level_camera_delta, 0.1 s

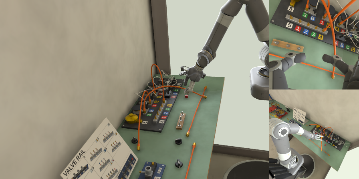R 231 832 1559, -45 86 24, 11 -21 97, 44, tips 0 -35 158, 30 125 157, 0 33 160, -30 124 157. Base. Camera 1019, -6 46 89, 99 12 0

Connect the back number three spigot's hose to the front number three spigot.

R541499542497487480501t500500500i500500500m500500500r500501501
